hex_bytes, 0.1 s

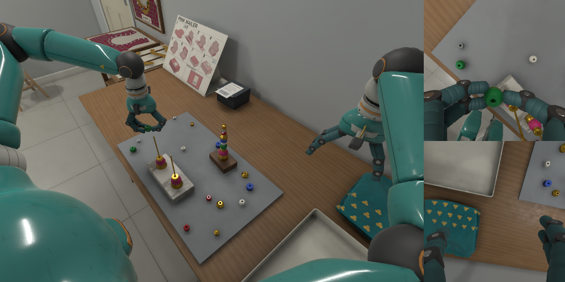R 307 418 346, -1 100 1, -80 -1 59, 126, tips 0 -75 146, 12 74 147, -12 74 147. L -223 508 562, 0 100 1, 99 1 -12, 16, tips 0 18 128, 12 -15 131, -12 -15 131. Base. Camera 642, -1 71 71, 100 2 0

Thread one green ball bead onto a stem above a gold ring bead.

80080080080080080000080080080080080080080080080073289A724800800800E76800800800800800800800800800800800800
